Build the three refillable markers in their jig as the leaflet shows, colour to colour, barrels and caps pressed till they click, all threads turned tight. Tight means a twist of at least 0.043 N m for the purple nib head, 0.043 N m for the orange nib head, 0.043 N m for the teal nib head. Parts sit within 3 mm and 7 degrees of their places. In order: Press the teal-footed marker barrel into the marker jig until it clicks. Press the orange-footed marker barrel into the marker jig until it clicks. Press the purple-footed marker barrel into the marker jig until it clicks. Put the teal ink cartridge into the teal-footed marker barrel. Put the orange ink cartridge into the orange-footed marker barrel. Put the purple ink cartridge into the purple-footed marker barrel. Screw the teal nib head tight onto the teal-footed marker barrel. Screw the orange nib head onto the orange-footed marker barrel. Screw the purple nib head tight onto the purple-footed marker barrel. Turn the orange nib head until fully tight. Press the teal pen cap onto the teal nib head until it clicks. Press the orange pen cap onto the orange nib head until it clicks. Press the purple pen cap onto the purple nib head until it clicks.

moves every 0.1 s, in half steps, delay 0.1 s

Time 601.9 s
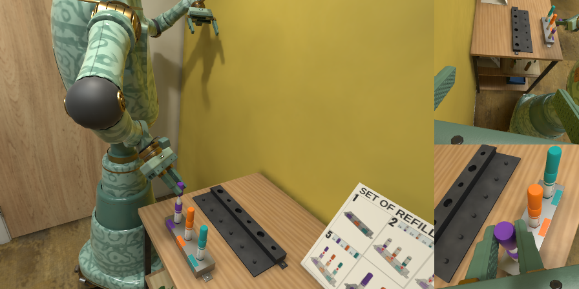C527 R492617396571565472466498406020e457538354 L493516562534564431409503458110e419523620

R500530500e499520507
R499528499
R499524499
R499520499500502503500
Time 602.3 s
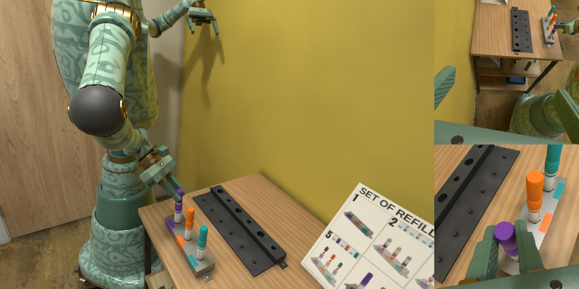C527 R492623396571565473466498406020e457542355 L493516562534564431409503458110e419523620

R499516499501502504500
R499518499
R499522499
R499522499503500506500
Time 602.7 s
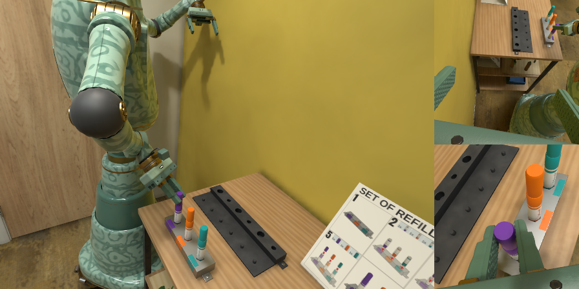C527 R493624396571565472465498406020e456543356 L492516562534564431409503458110e419523620

R499522496
hold
hold
R497514497501500504500
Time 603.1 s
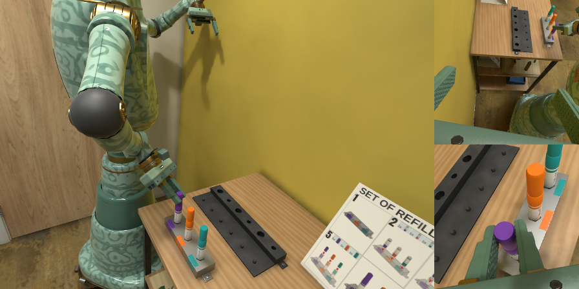C527 R492624396571565472465498406020e456543356 L492516562534564431409503458110e419523620

R497504497501500501500
R497500497
R499496499
R499496499500500500500
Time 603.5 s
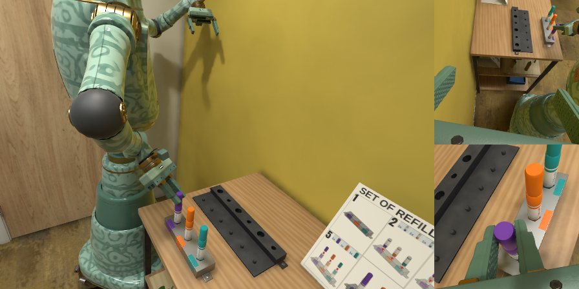C527 R492624396571565473465499406020e456542355 L493516562534564431409503458110e419523620

hold
hold
R497496500497500500520
hold
hold
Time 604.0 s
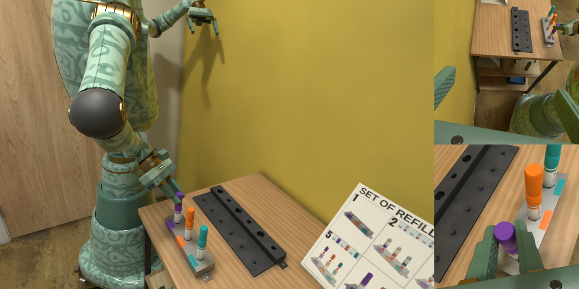C527 R492624396571565473465499406020e456542355 L493516562534564431409503458110e419523620

hold
R500496500500500500520
R500476500
R499454499
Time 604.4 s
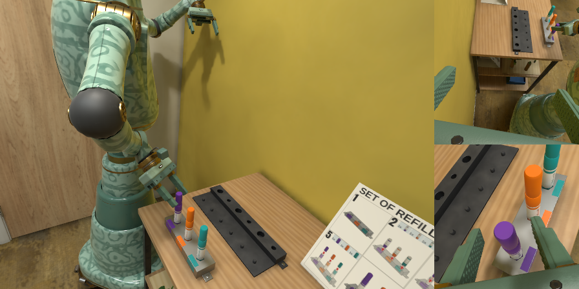C527 R492623396571565472465498406060e456541355 L493516562534564431409503458110e419523620

R492442494
R480444489
R455464469
R429486452
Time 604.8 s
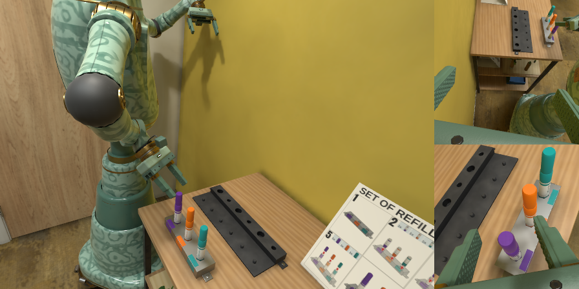C527 R489612394571565472465498406060e457531352 L493516562534564431409503458110e419523620

R417504442
R418512443
R429514452
R448512465
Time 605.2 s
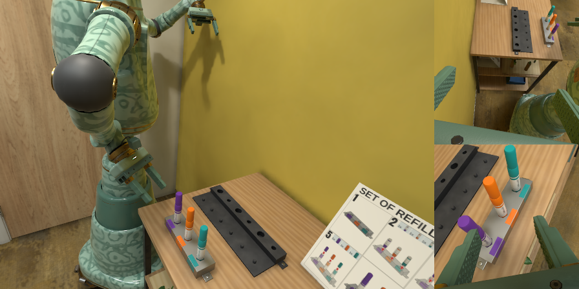C527 R472613383571565473466498406060e454527350 L493516562534564431409503458110e419523620

R472508480
R490504493
hold
hold
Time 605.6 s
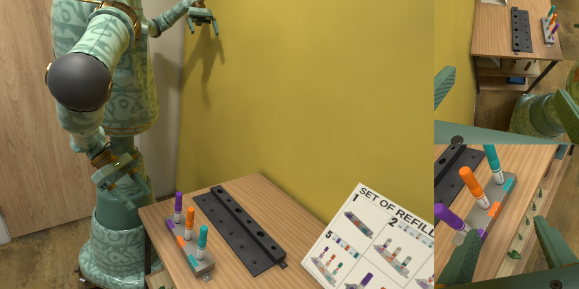C527 R467614379571565473466498406060e453527350 L493516562534564431409503458110e419523620

hold
hold
hold
hold
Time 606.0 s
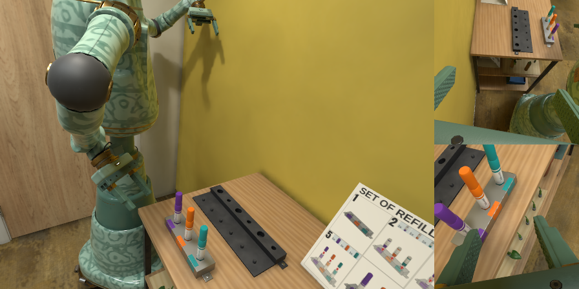C527 R467614379571565473466498406060e453527350 L493516562534564431409503458110e419523620

hold
hold
hold
hold
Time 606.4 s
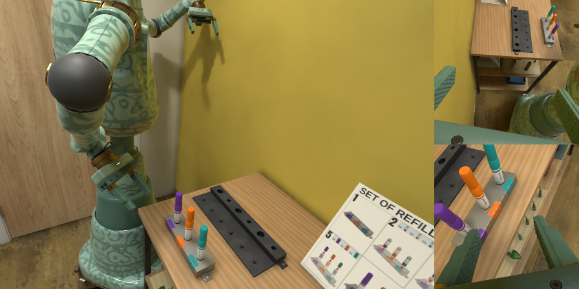C527 R467614379571565473465498406060e453527350 L493516562534564431409503458110e419523620

done
